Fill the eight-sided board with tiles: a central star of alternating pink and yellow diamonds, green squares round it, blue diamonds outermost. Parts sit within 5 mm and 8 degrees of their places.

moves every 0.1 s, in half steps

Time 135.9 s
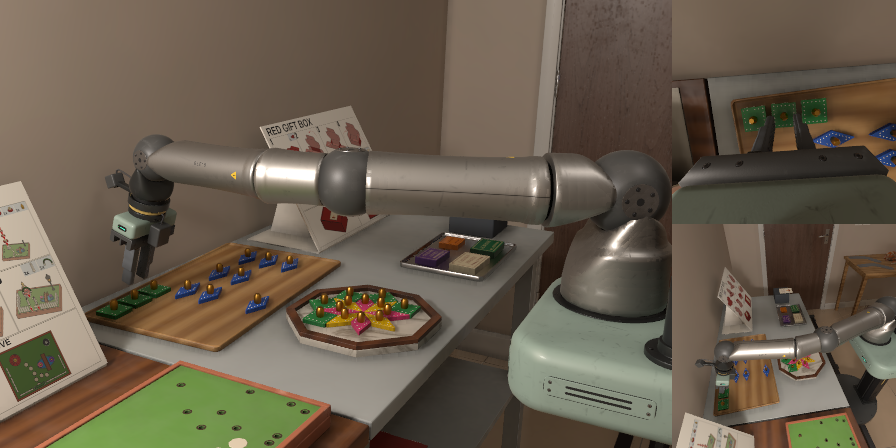C517 R410618568475596513547501588026e504561517

R500476500
R501470502
R501466502
R501476502
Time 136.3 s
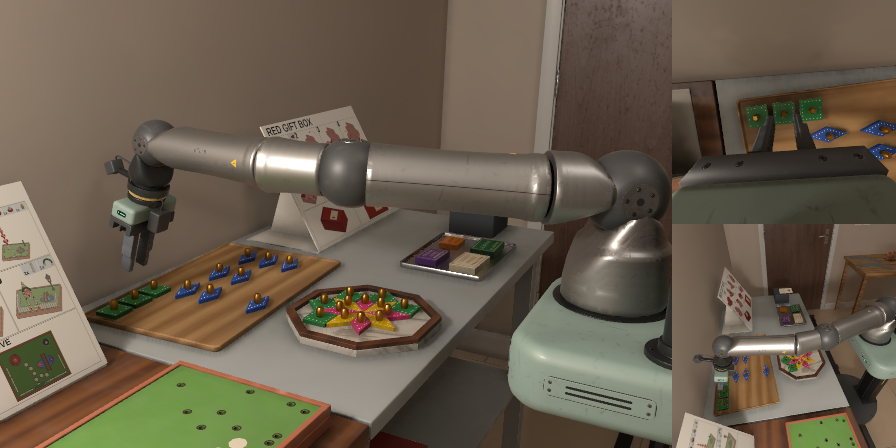C517 R410612568475596513547501588026e504558517

R501492502
R501498502
hold
hold
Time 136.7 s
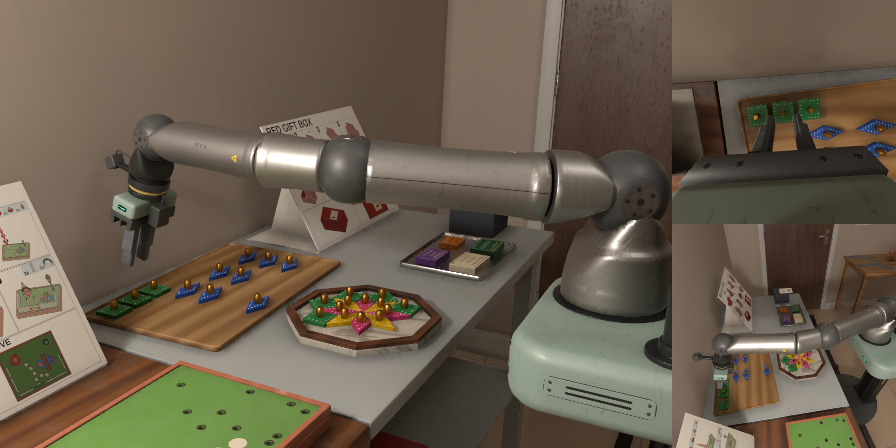C517 R410611569475596513547501588026e504557517

hold
hold
R499504498
R499508498
R499506498
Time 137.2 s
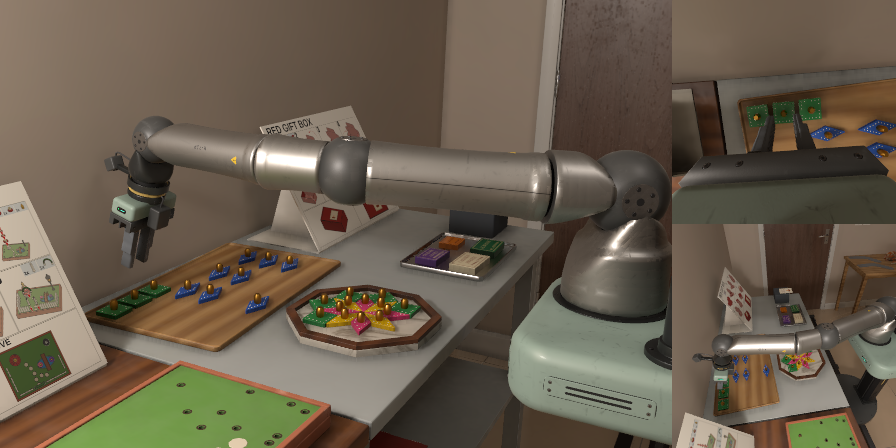C517 R410612568475596513547501588026e504557517

hold
hold
hold
R500500500500500500474
hold
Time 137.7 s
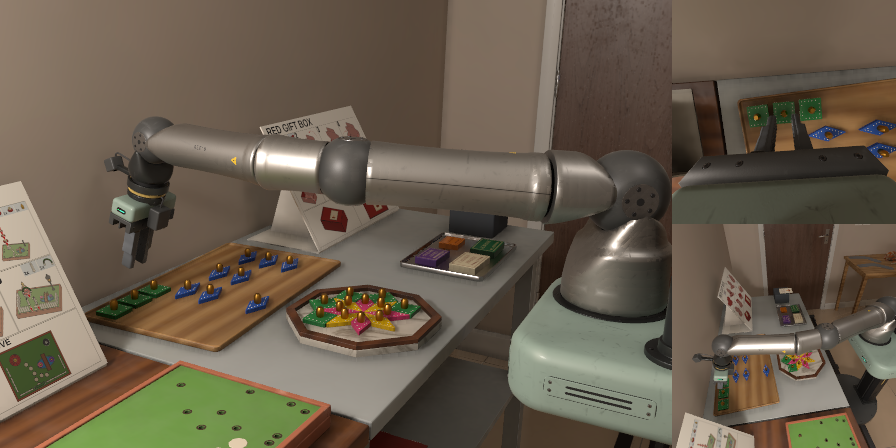C517 R410612568475596513547501588006e504558517

hold
hold
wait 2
R500500500500500500526
hold
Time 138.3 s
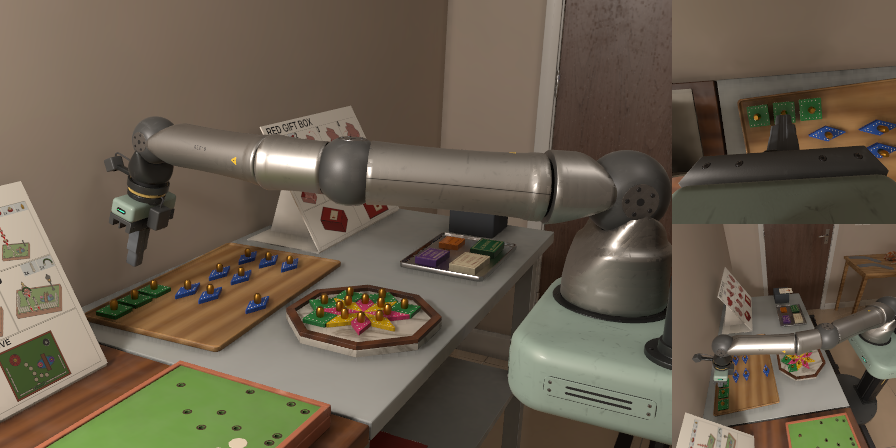C517 R410612568475596513547501588012e504558517

hold
hold
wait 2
R500484500
R500468500
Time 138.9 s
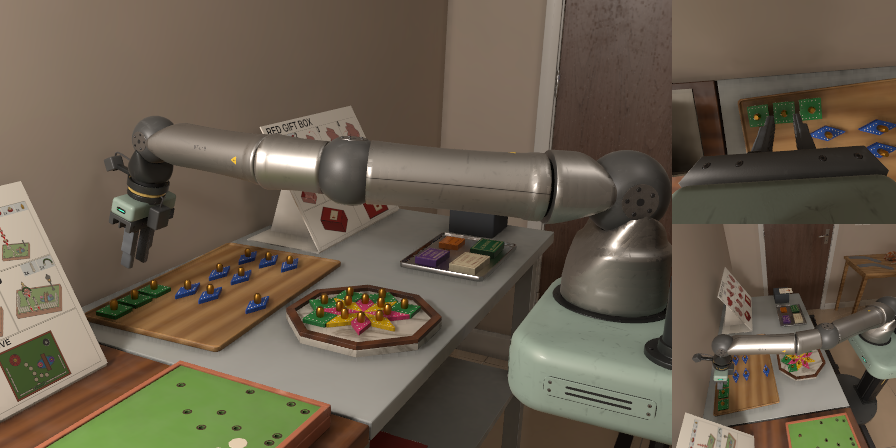C517 R410610568475596513547501588026e504557517

R503458500
R502460499501500502500e499486493
R502476499e498496494
R500492500
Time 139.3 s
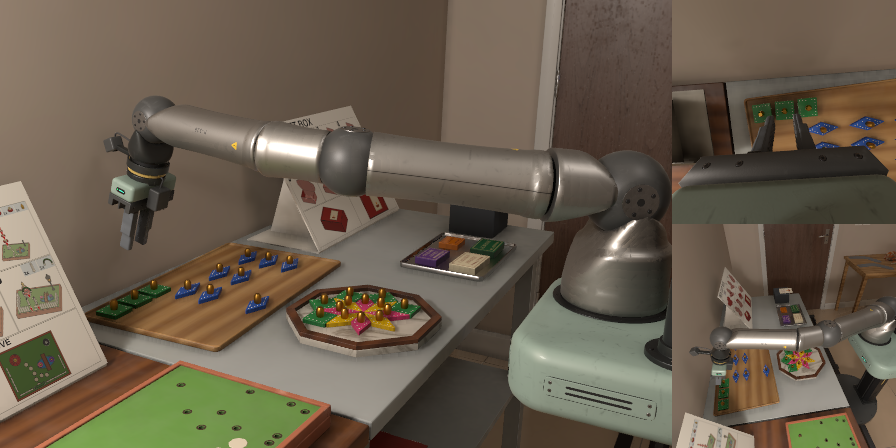C517 R410603568474596513547500588026e504554516

hold
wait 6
R500502500
hold
hold
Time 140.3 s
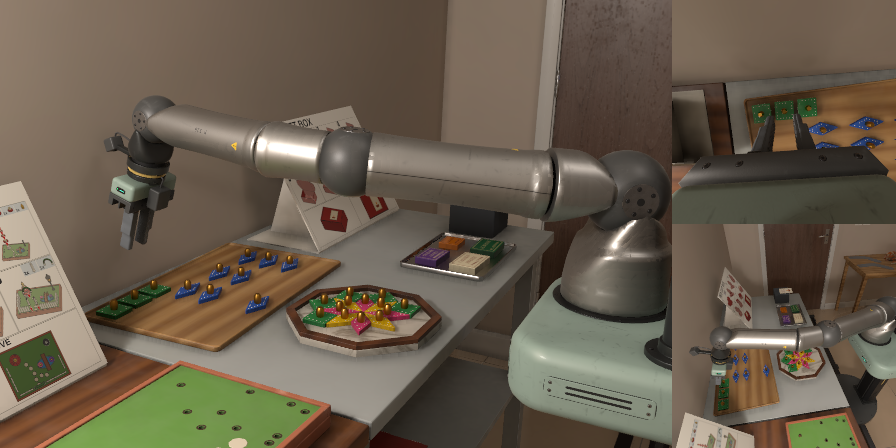C517 R410603568474596513547500588026e504554516

hold
R500500500500500500474
hold
hold
hold
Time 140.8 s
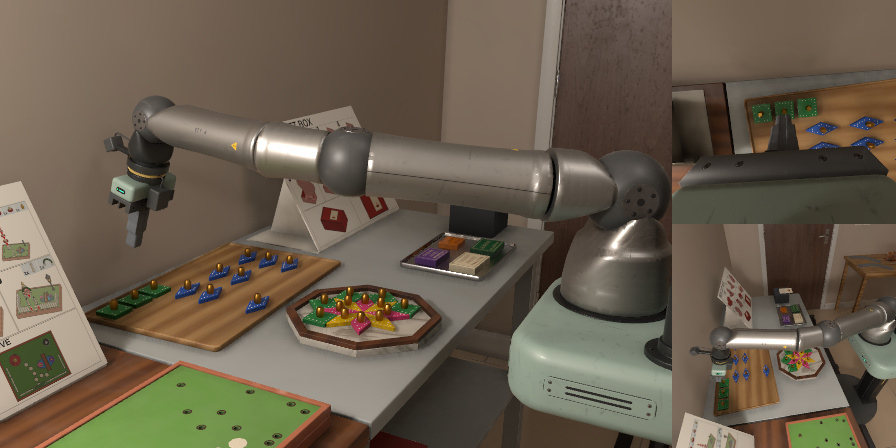C517 R410603568474596513547500588000e504554516

hold
hold
R500500500500500500526
hold
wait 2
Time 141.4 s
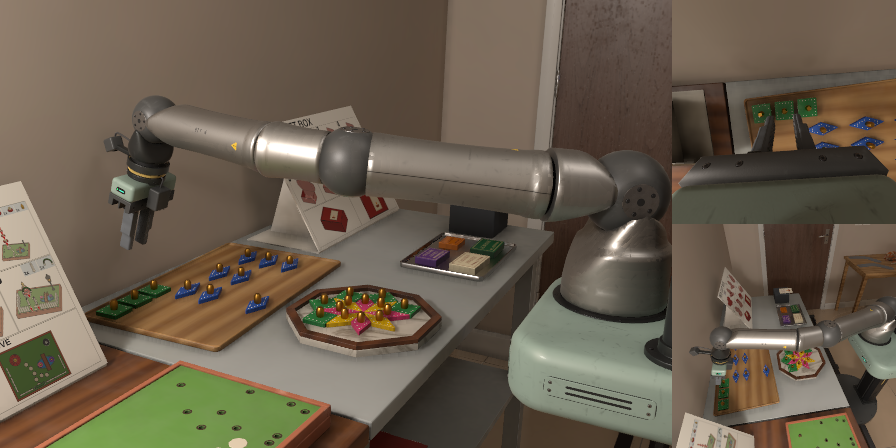C517 R410603568474596513547500588026e504554516

hold
hold
R500482500
R502468499500498500500
R502470499
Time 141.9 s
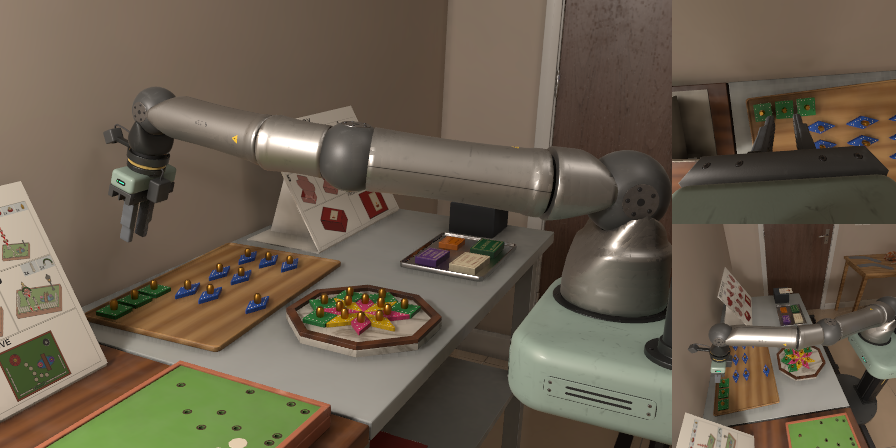C517 R411599568474596513546500589026e504552517

R500486497
hold
R500500500
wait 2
R496508498e501512502
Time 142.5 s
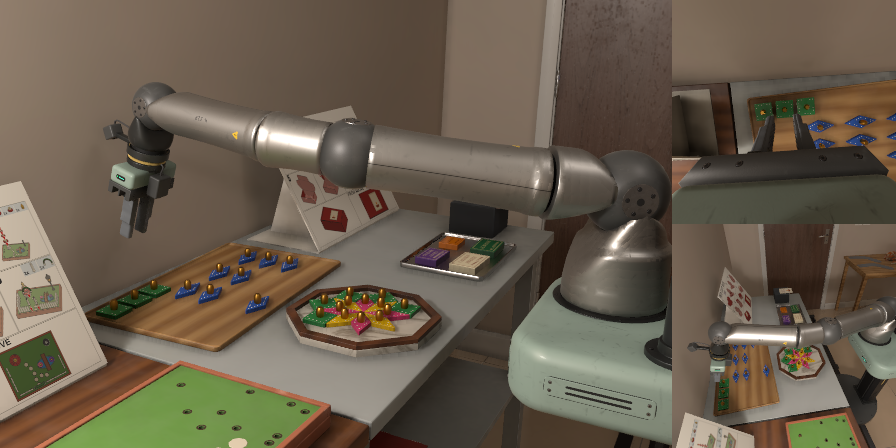C517 R411598568474596513546500589026e504551517

R495512496500498500500e500518503
R496510498
hold
hold
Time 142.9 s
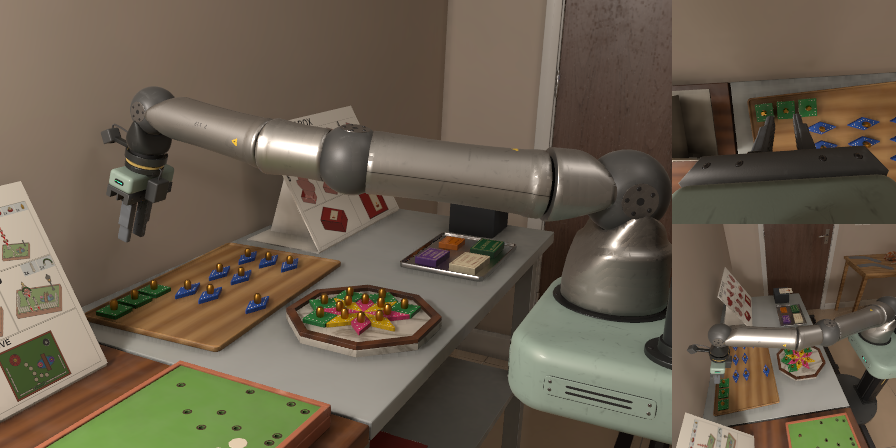C517 R410599568474596513545500589026e504554518

hold
R502500499500500500474
hold
R500500500
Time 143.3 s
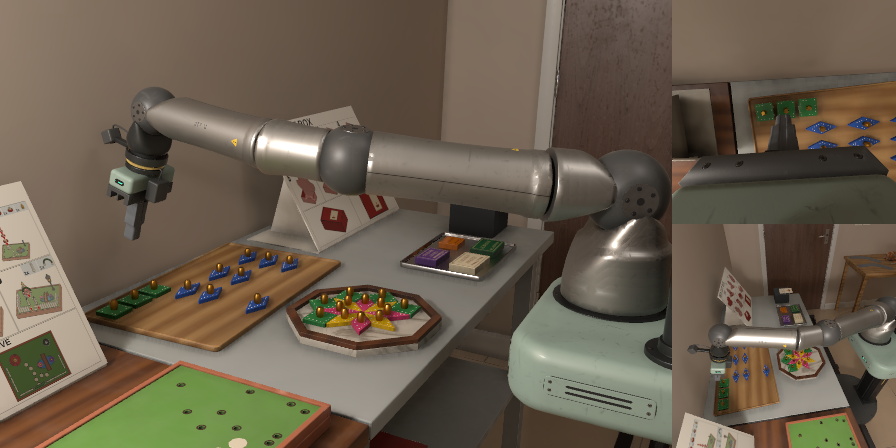C517 R410599567474596513545501589000e504554517

hold
hold
hold
R500500500500500500526
hold
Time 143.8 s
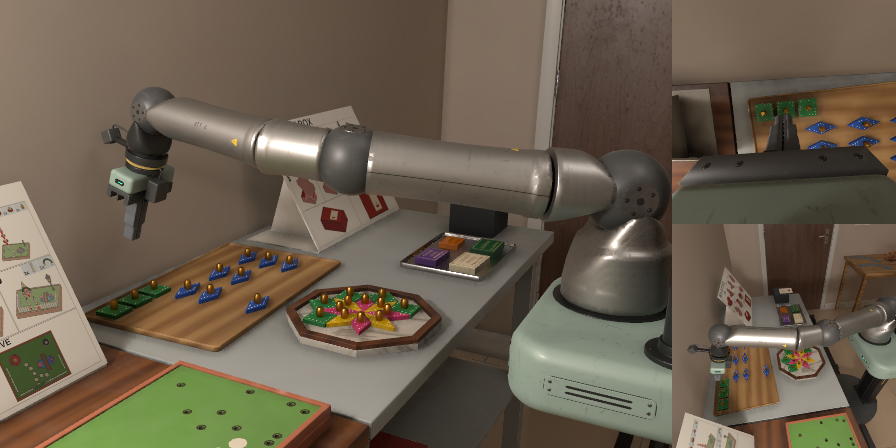C517 R410599568474596513545500589015e504554517

hold
hold
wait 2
R502484499
R502468499
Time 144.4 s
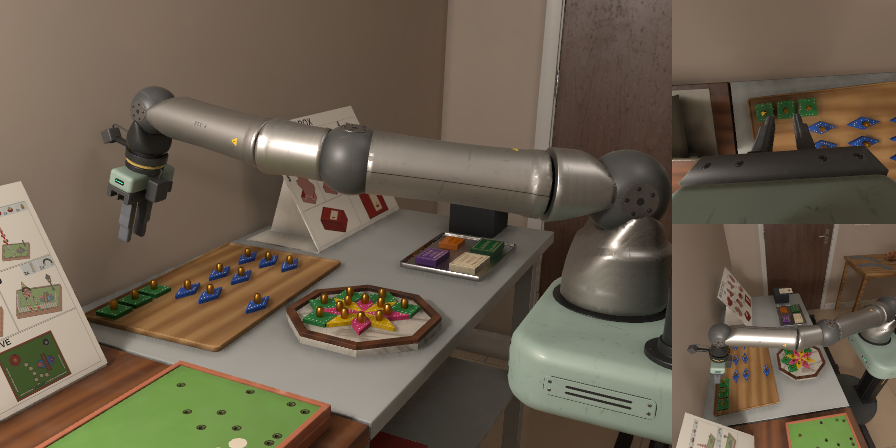C517 R410598568474596513545501589026e504553517

R502472499
hold
hold
hold
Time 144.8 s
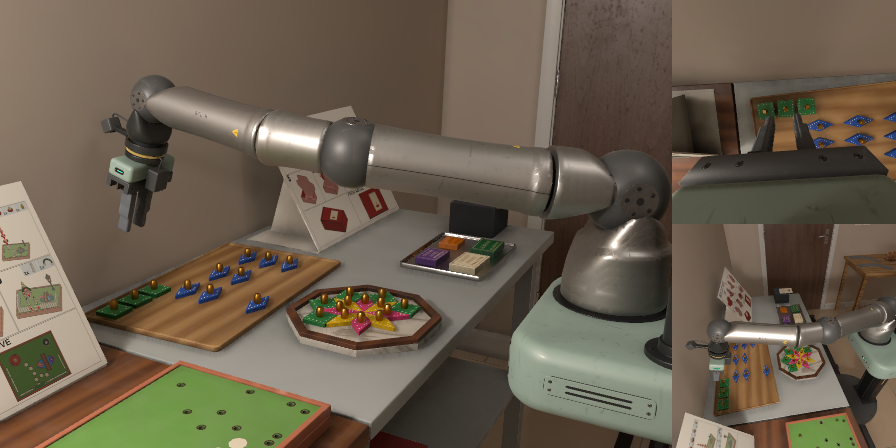C517 R410595567474596513545500589026e504551518

R498508501
R497518502501498502500
R496526501
R496516498
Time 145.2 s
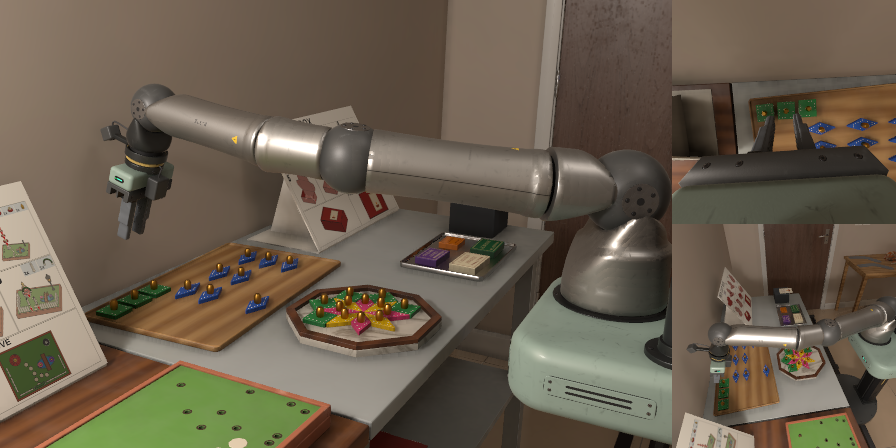C517 R410598568473596513545500590026e504553517

hold
R501500502
hold
hold
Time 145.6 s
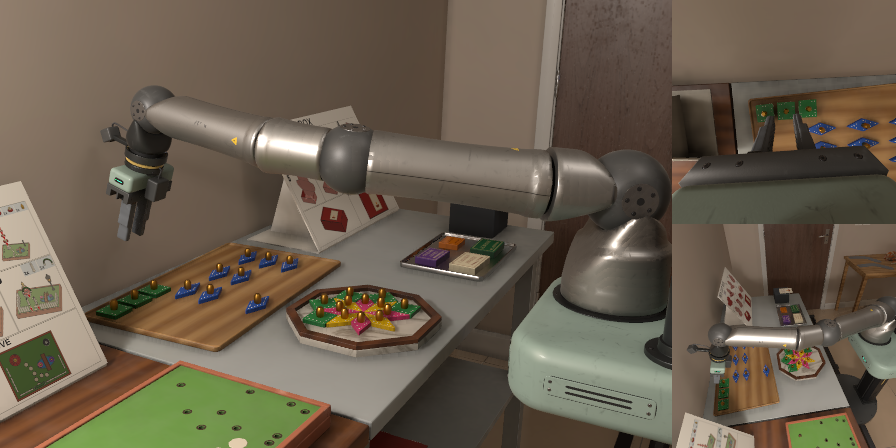C517 R410599568473596513545500589026e504553517

R500500500500500500474
hold
hold
hold
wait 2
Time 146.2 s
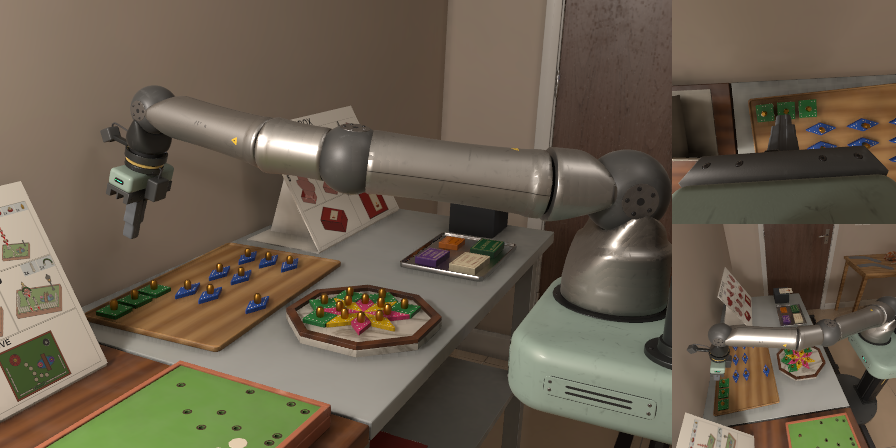C517 R410599568473596513545500589000e504553517

R500500500500500500526
hold
hold
hold
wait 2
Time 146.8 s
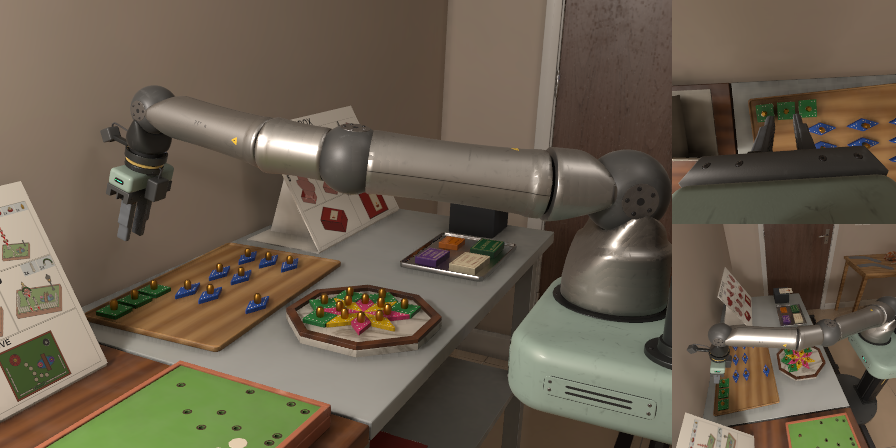C517 R410599568473596513545500589026e504553517

R509498498
R521494494
R540490487
R561486481
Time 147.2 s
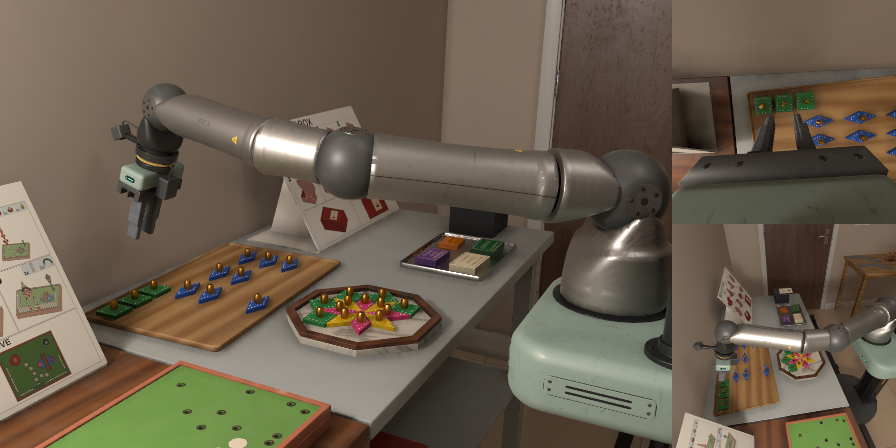C517 R414598566473595513545501590026e504553508

R582482475
R595480472
R601478470
R601478470e525486412
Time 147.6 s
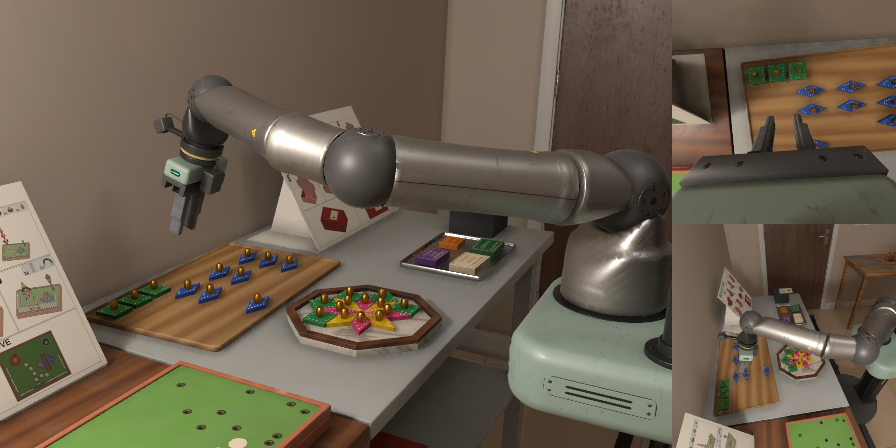C517 R437593560473595513545501590026e507549484

R601478470e529488420
R599478471e529488430
R599476471e531484435
R601478470e533482439
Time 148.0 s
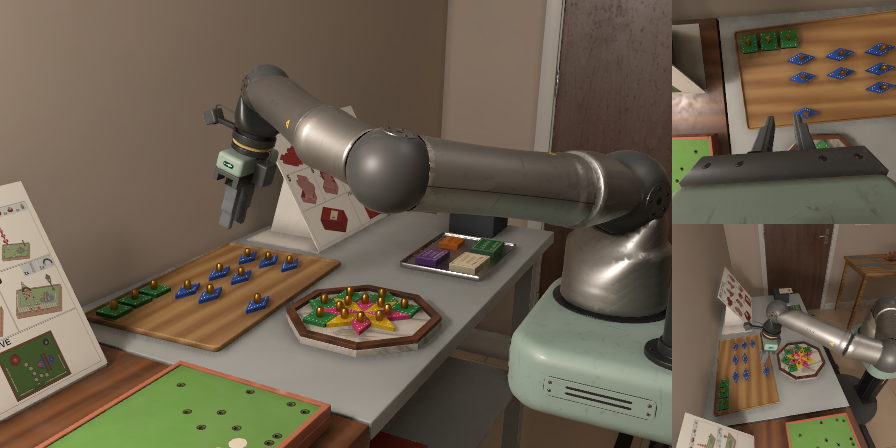C517 R456589554473595513545501590026e514546468

R601478470e534484443
R599478471e535484447
R599478471e536484449
R596478471e538484451
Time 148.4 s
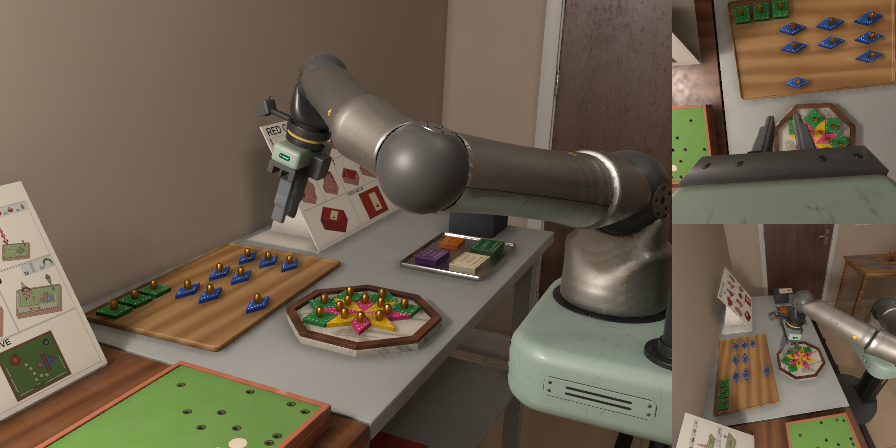C517 R478584547473595513545501590026e522543455

R586480474e533484461
R571484480e527490469
R547488486e518494481
R528494491
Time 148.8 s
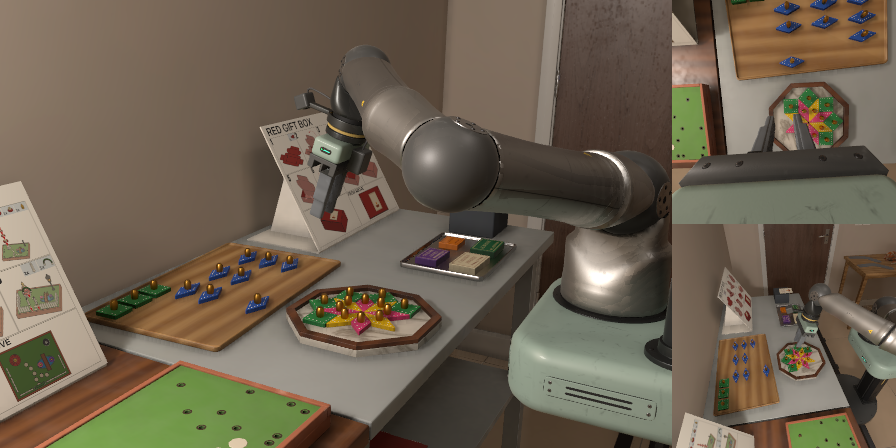C517 R494580542473595513545500590026e528541448

R513496497
hold
R500500500
hold
hold
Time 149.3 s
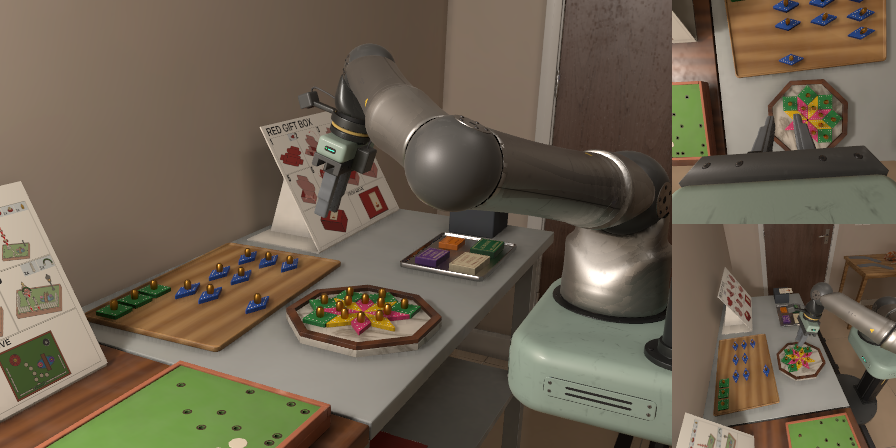C517 R495580542473596513545500589026e529540448

R496500498500498500500
R484502492497494502500
R465504484495486506500
R449504476494480512500
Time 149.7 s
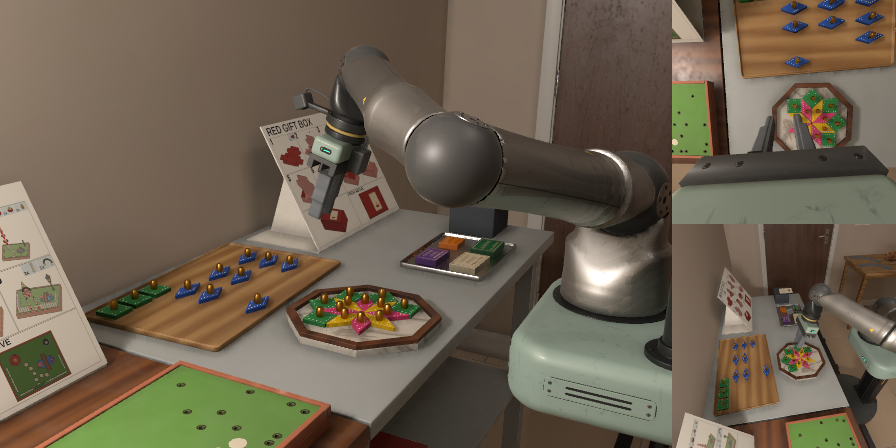C517 R491581540471595510540503592026e529539448

R435502465491472517500
R422502454489466521500e509458508
R415500449490464526500e511448514
R415500452489462529500e508446519
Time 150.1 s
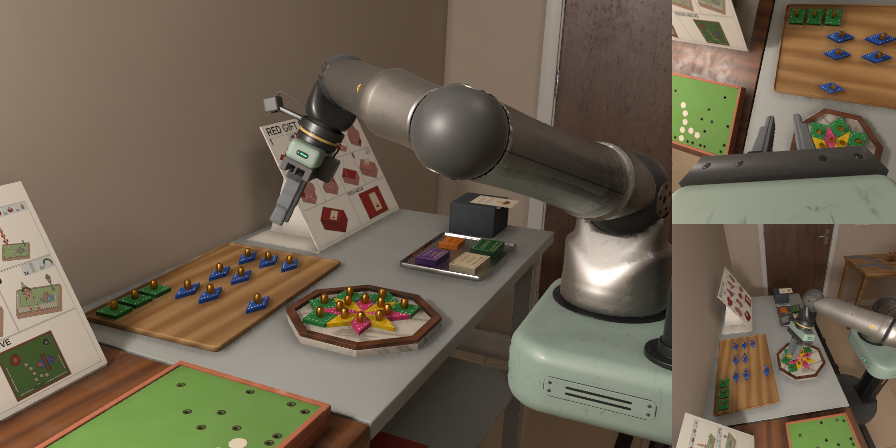C517 R475581531456590494516514598026e531531450

R423502469493464531500e501442534
R439510497499470531500e497438545
R460518523506478528500e496436556
R475524540512482526500e497434565
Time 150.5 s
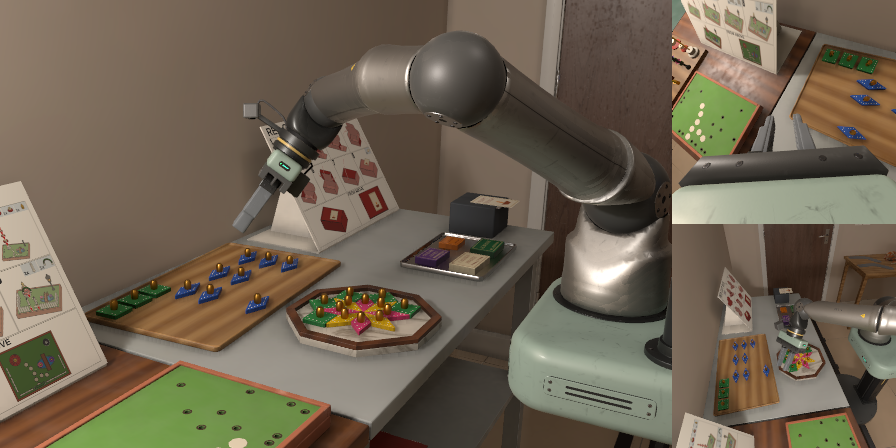C517 R461583530441578481489515598026e530518459

R483526546518484524500e500434571
R486524544522486521500e505434575
R488518537524486522500e513434576
R490512533528488519500e523432581
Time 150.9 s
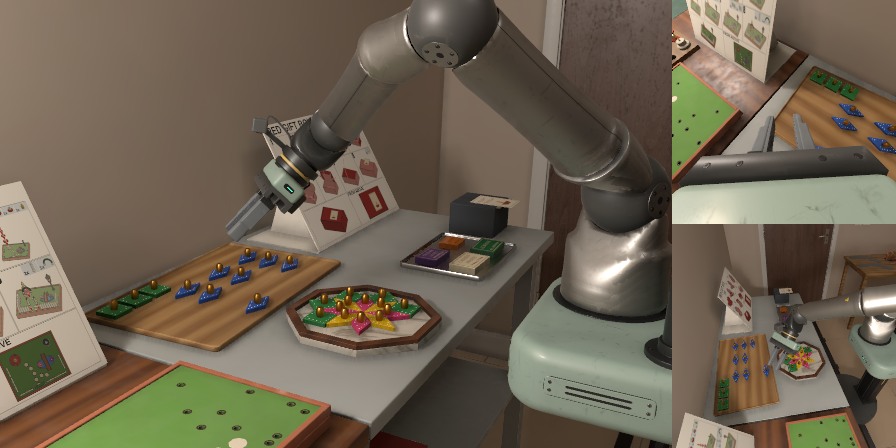C517 R457589539430570485476497597026e531503476

R495510539528494514500e532430587
R507508555528504504500e540430593
R520506571525516493500e547436593
R529498576521524488500e552444586
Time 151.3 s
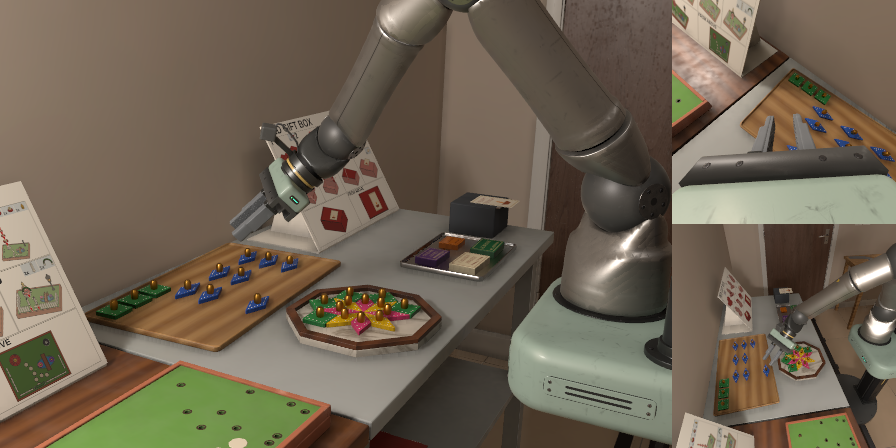C517 R458590548426568498477479595026e539489496

R528490572519528488500e554452572
R519480556515530491500e550462555
R505478539509536493500e539474538
R498480524502542493500e531482527
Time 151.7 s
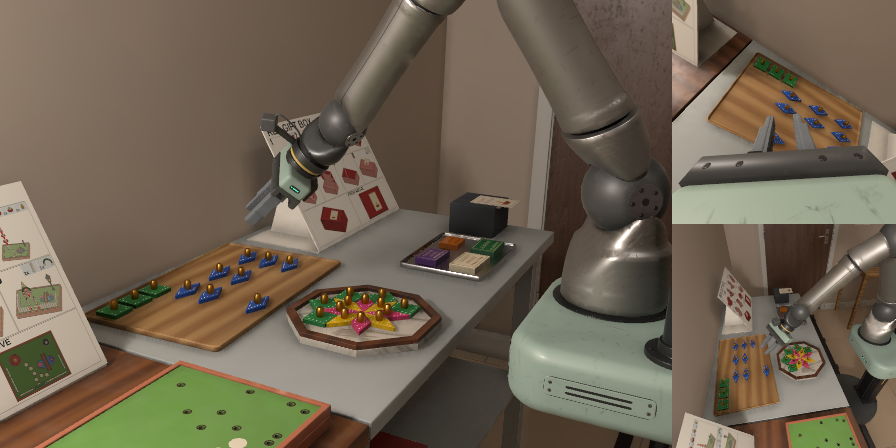C517 R462587563435572525500467595026e550480508

R504482515494544492500
R513484507487542490500e524488524
R521486501481540489500e524488527
R524486489477536487500e524488524
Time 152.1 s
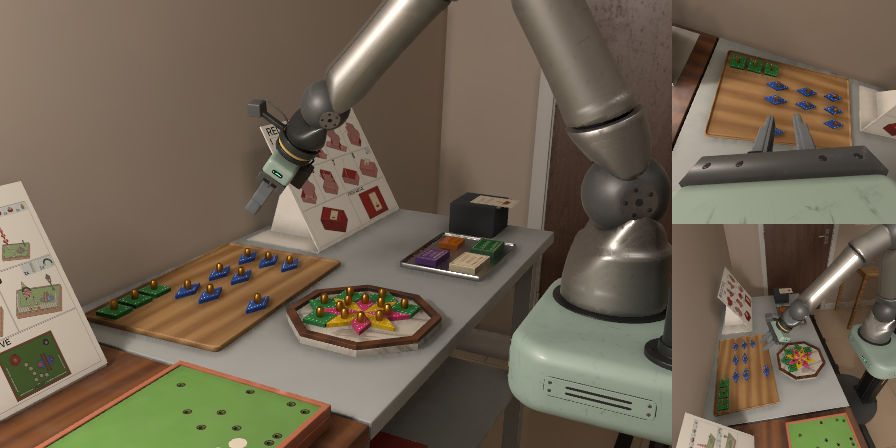C517 R465583565450579536528475593026e555477513

R524486476476528486500e523490520
R523486467473522485500e522492516
R521486461473518488500e518492514
R518486458476514488500e517492512
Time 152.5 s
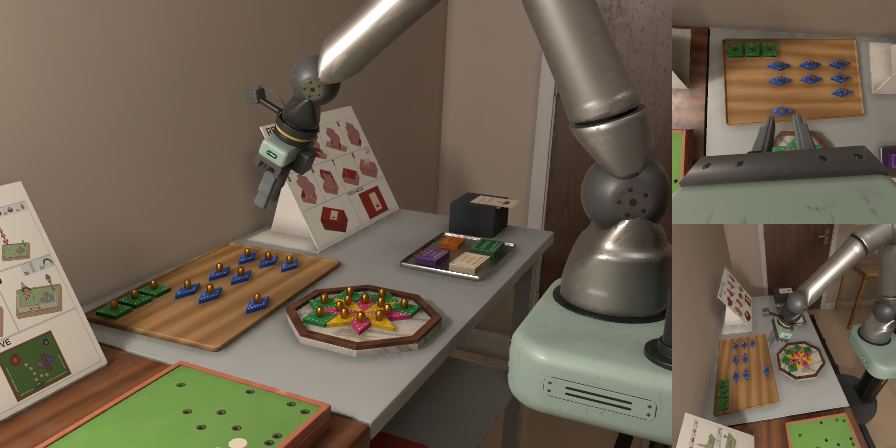C517 R470580558465589528543489590026e560475517

R515486461480510490500
R511488466481506492500
R508488471485504494500
R505492481490502497500
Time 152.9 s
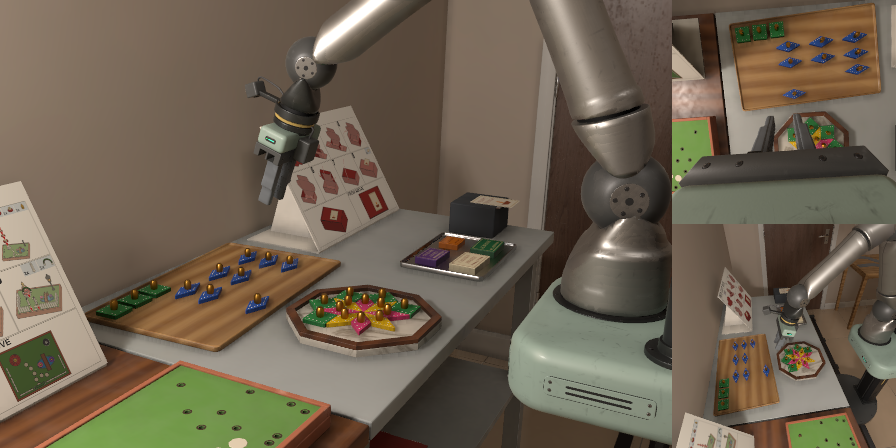C517 R472577550472595517548498588026e563474518

R503496490496500498500
hold
hold
hold
hold
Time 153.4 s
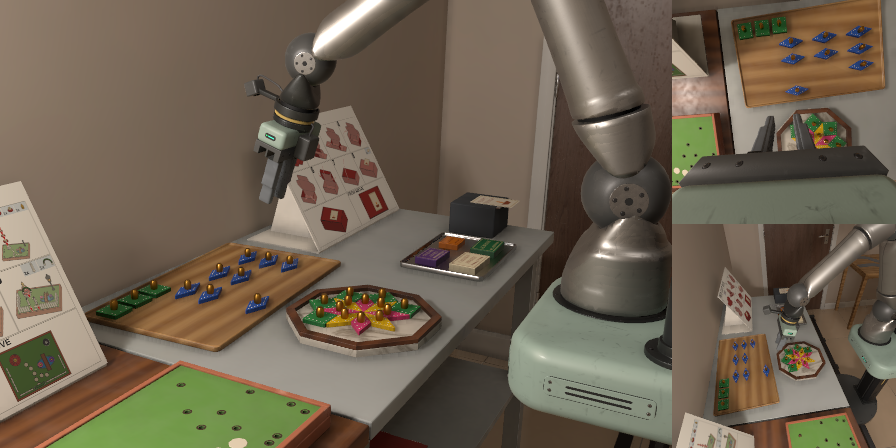C517 R473576549473595515548500588026e563474518

R500508500e500508503
R500520500e500520503
R500534500e498534501
R500546500e497542500
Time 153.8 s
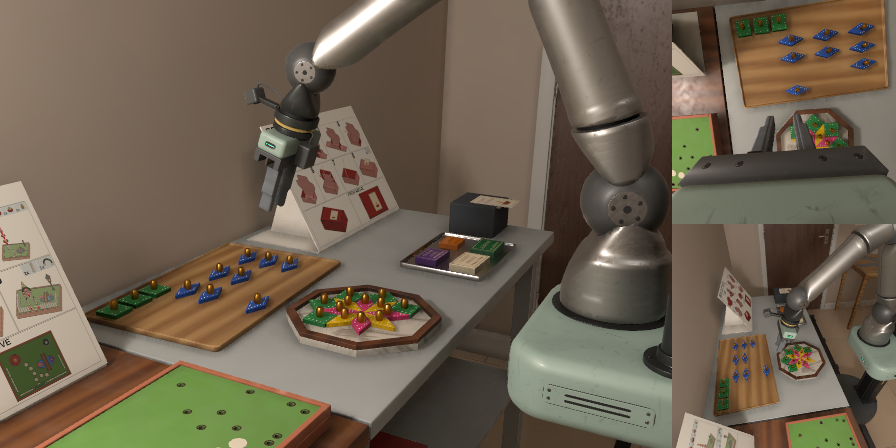C517 R473581549473595515548500588026e563478519

R500552500e496544501
R500546500e498542501
R500542500e500540500
R500538500e500540500
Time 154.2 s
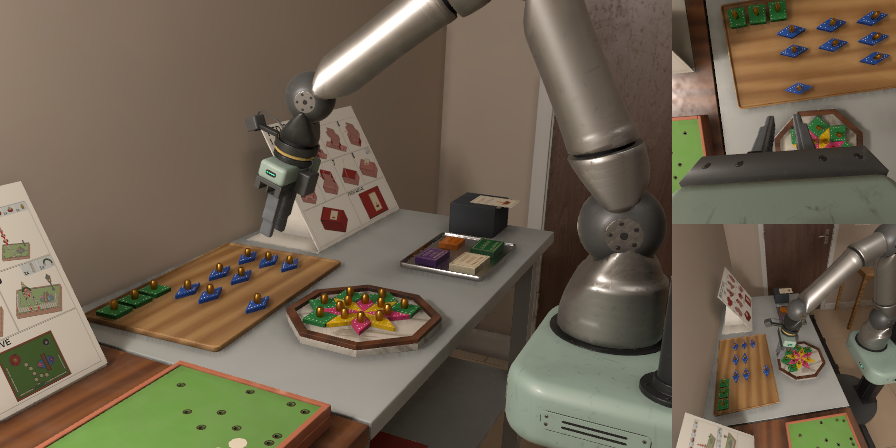C517 R473591549473595515548500588026e562487519

R500536500e502540499
R500538500e503540500
R499538498e501540502
R500528500e504538499
